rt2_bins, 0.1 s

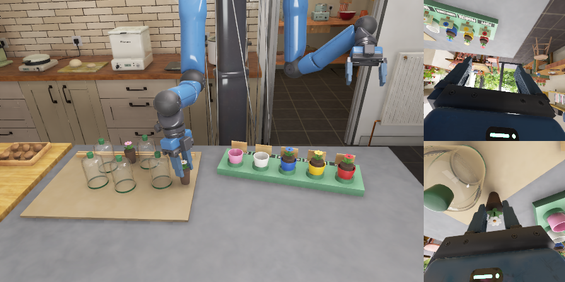R 485 -370 959, 13 11 -99, -64 77 0, 36. L 462 283 1161, 64 -37 -67, 50 87 0, 94. Base. Camera 1232 -470 1487, -84 22 -50, 27 96 -4

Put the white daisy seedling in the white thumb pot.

0 128 135 135 128 128 128 158 128 128 128 128 128 128 0 128 128 128
